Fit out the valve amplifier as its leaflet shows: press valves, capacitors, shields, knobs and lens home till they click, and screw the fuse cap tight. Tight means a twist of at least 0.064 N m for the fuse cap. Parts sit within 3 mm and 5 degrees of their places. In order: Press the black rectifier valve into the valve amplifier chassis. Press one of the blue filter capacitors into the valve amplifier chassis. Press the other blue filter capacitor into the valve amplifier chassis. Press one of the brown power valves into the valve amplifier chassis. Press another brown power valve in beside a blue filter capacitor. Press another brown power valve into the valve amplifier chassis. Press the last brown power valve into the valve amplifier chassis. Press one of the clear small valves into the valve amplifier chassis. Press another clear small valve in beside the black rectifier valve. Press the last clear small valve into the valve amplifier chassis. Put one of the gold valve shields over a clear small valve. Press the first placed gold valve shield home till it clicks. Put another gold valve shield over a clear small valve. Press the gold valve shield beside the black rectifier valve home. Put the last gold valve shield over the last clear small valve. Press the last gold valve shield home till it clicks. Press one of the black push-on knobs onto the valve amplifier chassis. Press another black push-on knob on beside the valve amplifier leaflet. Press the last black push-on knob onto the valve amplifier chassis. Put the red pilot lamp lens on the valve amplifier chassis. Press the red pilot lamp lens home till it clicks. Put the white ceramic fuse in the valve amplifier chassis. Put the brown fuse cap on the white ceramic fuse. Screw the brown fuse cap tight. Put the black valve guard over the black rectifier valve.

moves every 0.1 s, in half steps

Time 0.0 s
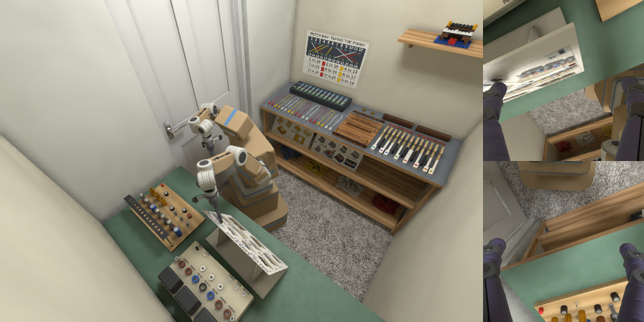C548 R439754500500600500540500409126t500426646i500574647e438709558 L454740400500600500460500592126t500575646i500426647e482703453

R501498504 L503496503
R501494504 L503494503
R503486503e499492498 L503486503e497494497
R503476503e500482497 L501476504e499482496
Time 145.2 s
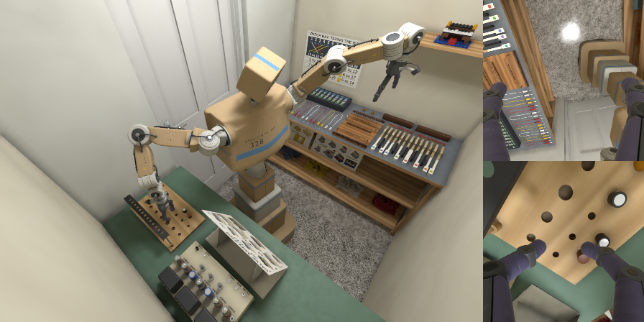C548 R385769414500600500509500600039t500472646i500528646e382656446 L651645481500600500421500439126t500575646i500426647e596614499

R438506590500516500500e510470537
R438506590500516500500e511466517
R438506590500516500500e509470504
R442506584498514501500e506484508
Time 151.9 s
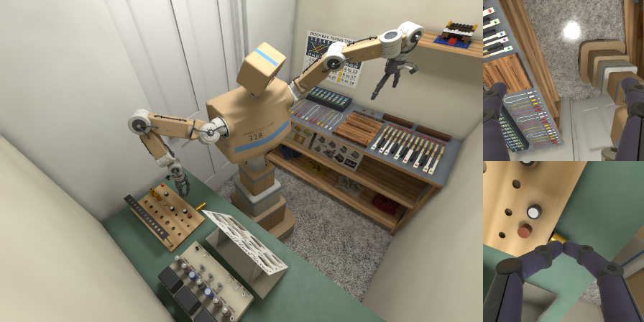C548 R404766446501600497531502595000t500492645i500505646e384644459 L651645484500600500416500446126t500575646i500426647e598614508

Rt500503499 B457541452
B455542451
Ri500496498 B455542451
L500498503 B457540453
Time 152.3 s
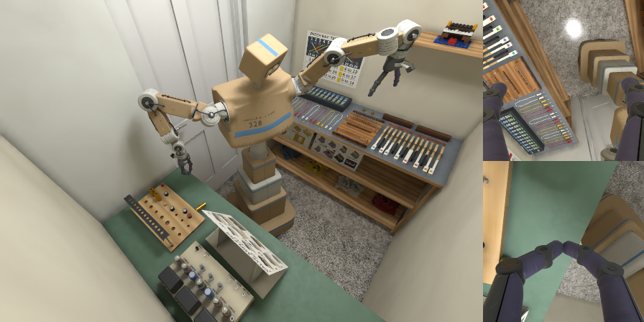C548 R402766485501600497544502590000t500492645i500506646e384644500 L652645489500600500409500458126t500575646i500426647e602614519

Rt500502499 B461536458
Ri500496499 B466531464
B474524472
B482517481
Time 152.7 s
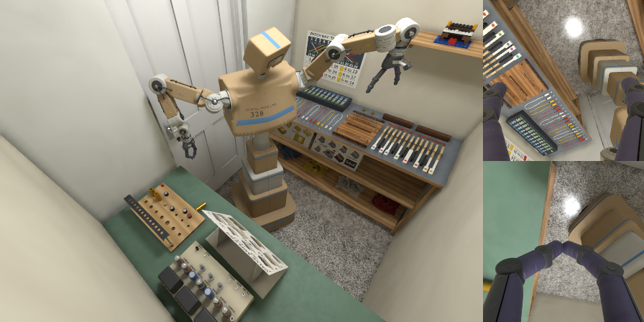C548 R404766516501600497553502585000t500492645i500505646e387644532 L653645494500600500405500468126t500575646i500426647e607614527

B491509490
hold
hold
hold
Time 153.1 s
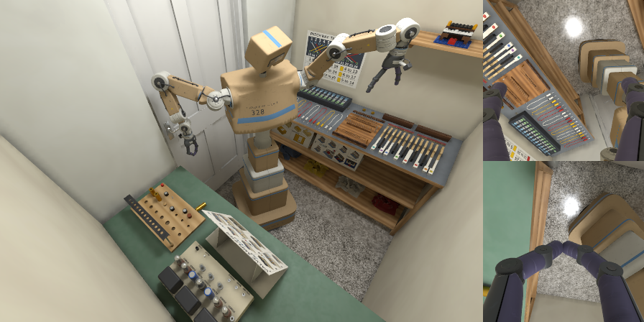C548 R405766520501600497555502584000t500492645i500505646e389644537 L653646493500600500405500470126t500575646i500426647e608614529

hold
hold
Ri500497498
hold
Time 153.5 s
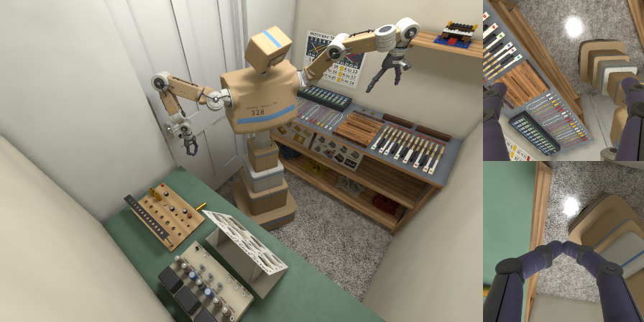C548 R405766520501600497554502584000t500492645i500505646e389644537 L653645493500600500405500470126t500575646i500426647e608614529

hold
hold
hold
R504500493499508501500
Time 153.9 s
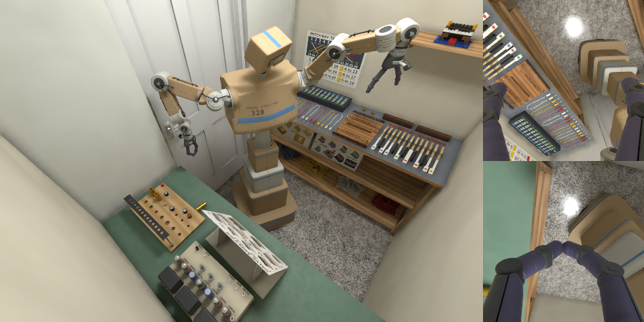C548 R405766520501600497554502584000t500492645i500505646e388644537 L653645493500600500405500470126t500575646i500426647e608614529

R508502480497516503500
R512506464496526504500
R514510453493534507500t500502499i500497499
R515512446492538506500t500495500i500504500
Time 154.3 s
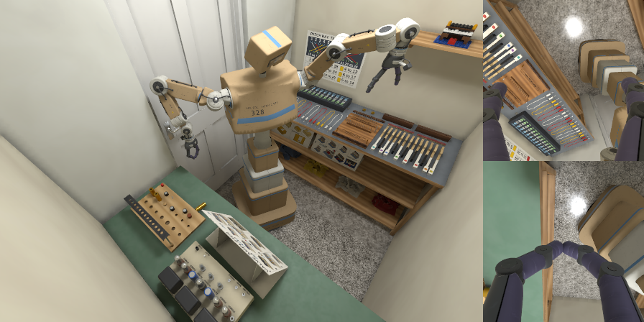C548 R407768513497600495568506573000t500492645i500505646e386648531 L653645493500600500405500470126t500575646i500426647e608614529

R515510446492538506500t500484501i500517501
R515510449492538506500t500477501i500525501
R515510449489538506500i500522501
R517512447489540506500i500513500
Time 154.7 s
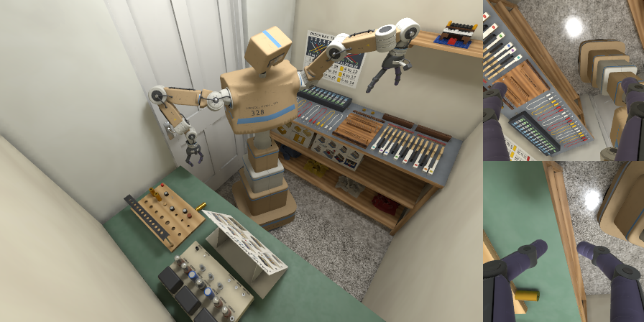C548 R410771501491599490585513552039t500471646i500526647e384655521 L653645493500600500405500470126t500575646i500426647e608614529

R517512447490540505500
R515510446489538503500i500501500
R514510447487538505500
R515510449487538505500t500501500
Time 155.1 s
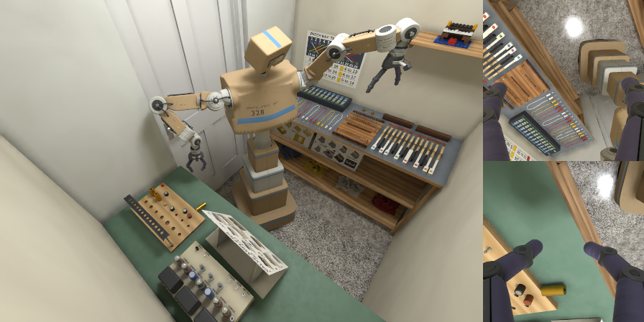C548 R413773490485598486595518526046t500468646i500531647e384664510 L653645493500600500405500470126t500575646i500426647e607614529

R517512447486538503500
R514512447486538503500i500499499
R514510450486538503500t500501500
R515510449485538502500i500499500
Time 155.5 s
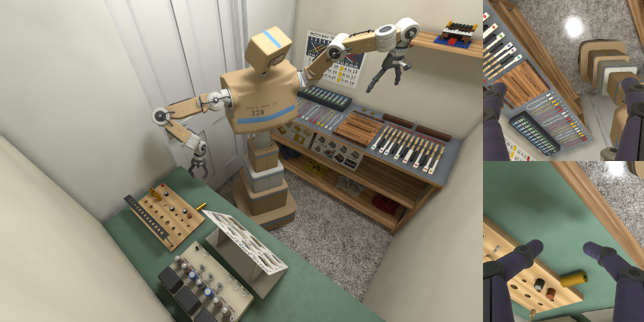C548 R416776478479596481598521497044t500469646i500530646e387676500 L653645493500600500405500470126t500575646i500426647e607614529

R514510447485538502500
R514512447485538502500
R515512449483536501500
R515512449483534501500
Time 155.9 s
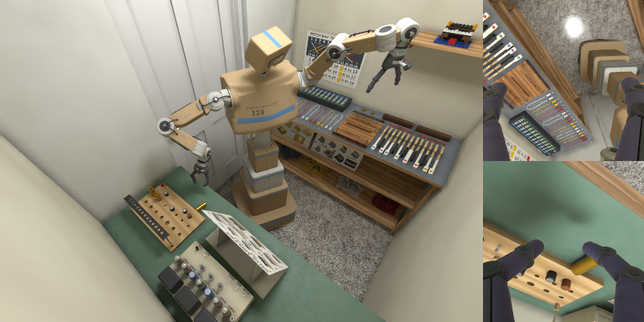C548 R419779467474594477593519470044t500470646i500530647e392686491 L653645493500600500405500470126t500575646i500426647e607614529

R514512447483536501500
R515510449482536499500e539528455
R517510447480536498500e541518453
R515510446480534498500e541510453
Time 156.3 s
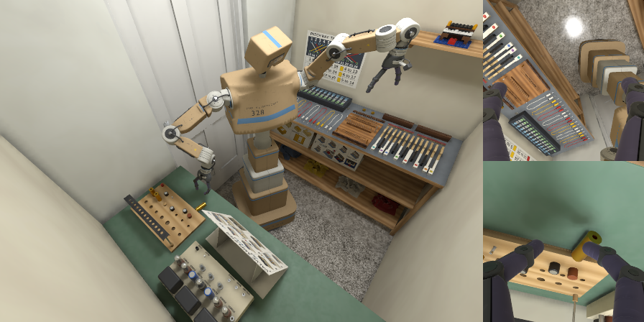C548 R422782455468591473583513445043t500470646i500530647e399691482 L653645493500600500405500470126t500575646i500426647e607614529

R515510449480534498500e545510455
R513508454482532499500e541508459
R513506460484526499500e536506465
R509504470487518499500e529504475
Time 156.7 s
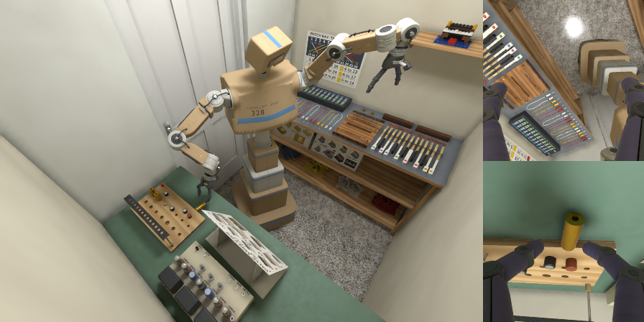C548 R424784445463588470568503427043t500470646i500530647e407693474 L653645493500600500405500470126t500575646i500426647e607613529

R505502483490512499500e518500484
hold
hold
hold
